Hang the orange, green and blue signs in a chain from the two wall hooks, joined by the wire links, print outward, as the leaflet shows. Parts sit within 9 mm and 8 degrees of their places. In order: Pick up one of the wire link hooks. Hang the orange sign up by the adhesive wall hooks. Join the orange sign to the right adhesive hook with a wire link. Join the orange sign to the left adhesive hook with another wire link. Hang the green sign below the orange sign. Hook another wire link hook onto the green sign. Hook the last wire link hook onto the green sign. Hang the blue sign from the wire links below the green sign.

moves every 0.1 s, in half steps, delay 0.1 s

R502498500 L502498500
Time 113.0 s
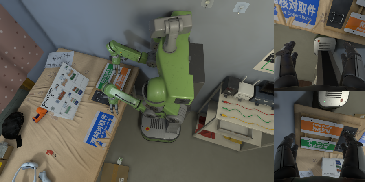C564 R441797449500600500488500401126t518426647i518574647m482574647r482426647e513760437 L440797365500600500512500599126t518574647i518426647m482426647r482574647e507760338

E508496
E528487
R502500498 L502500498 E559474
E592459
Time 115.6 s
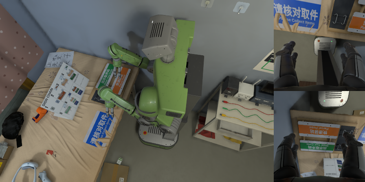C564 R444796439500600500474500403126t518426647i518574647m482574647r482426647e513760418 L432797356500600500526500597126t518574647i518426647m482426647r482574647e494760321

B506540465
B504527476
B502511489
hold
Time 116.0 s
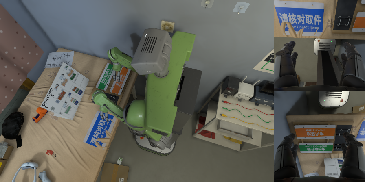C564 R445797434500600500467500406126t518426647i518574647m482574647r482426647e512760408 L426797352500600500533500594126t518574647i518426647m482426647r482574647e486760312

hold
hold
hold
hold
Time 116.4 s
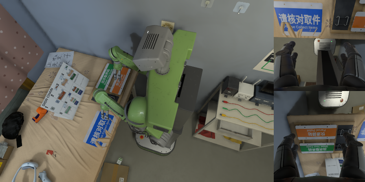C564 R446797436500600500467500406126t518426647i518574647m482574647r482426647e512760408 L427797354500600500533500594126t518574647i518426647m482426647r482574647e486760313

hold
hold
hold
hold
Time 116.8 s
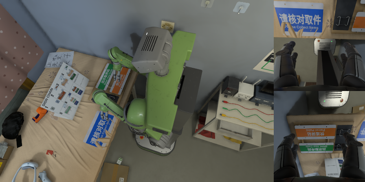C564 R445797435500600500467500406126t518426647i518574647m482574647r482426647e512760408 L426797353500600500533500594126t518574647i518426647m482426647r482574647e486760313

hold
hold
hold
hold
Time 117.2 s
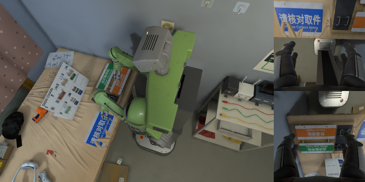C564 R445797435500600500467500406126t518426647i518574647m482574647r482426647e512760408 L427797354500600500533500594126t518574647i518426647m482426647r482574647e486760313

hold
hold
hold
hold
hold
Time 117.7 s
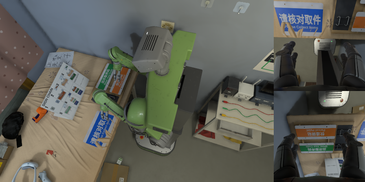C564 R445797435500600500467500406126t518426647i518574647m482574647r482426647e512760408 L427797354500600500533500594126t518574647i518426647m482426647r482574647e486760313

hold
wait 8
R490492491503490501500
R479482482503480503500e484496502
R465472472505468502500e475492502
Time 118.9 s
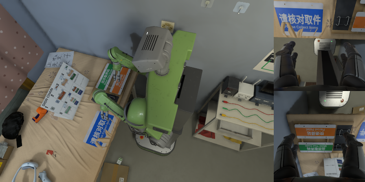C564 R443795433499600501474501403126t518426647i518574647m482574647r482426647e511760408 L427797354500600500533500594126t518574647i518426647m482426647r482574647e486760313

R454466465508460504500e465488502
R446460460508452506500e460486501
R443460458508450506500
R443458458508450506500
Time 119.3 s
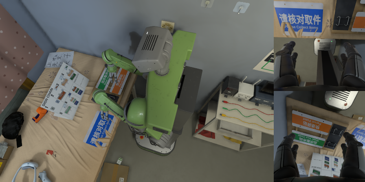C564 R432788426496600506506506400126t518426647i518574647m482574647r482426647e503756408 L427797354500600500533500594126t518574647i518426647m482426647r482574647e486760313

R443458458508450506500
R445458458508450506500e455482492
R445458458508450506500e452488491
R444458460508450506500
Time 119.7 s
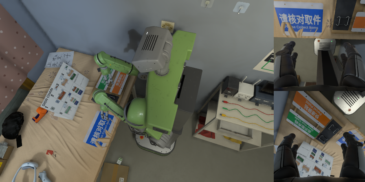C564 R419779417490599510542513410126t518426647i518574647m482574647r482426647e494752406 L427797353500600500533500594126t518574647i518426647m482426647r482574647e486760313

R444460460508450506500
R444458460508450506500
R445458458506450506500
R446458460506450506500
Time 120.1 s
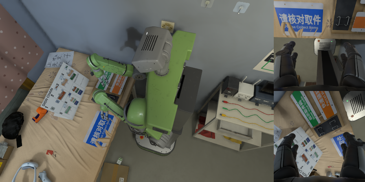C564 R407771409483598511571519432126t518426647i518574647m482574647r482426647e484747403 L427797353500600500533500594126t518574647i518426647m482426647r482574647e487760313

R446460462509450507500
R450462465508454506500
R455466469506460506500
R466474476504470505500
